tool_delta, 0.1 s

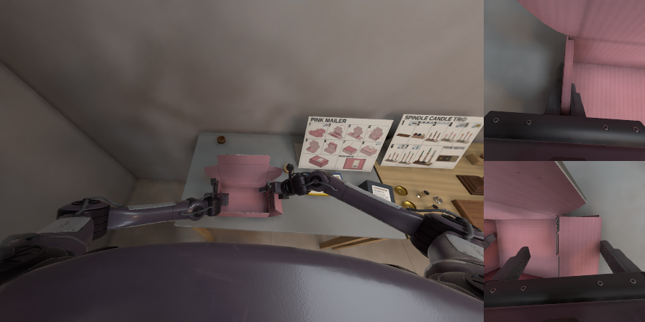R 146 737 317, -35 90 26, 93 35 8, 110. L -117 797 321, 0 84 55, 100 2 -2, 9. Base. Camera 824, 0 83 56, 100 0 0

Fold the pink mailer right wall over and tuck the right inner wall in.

R499479494520503498499 L498501507504504500491 B500500500
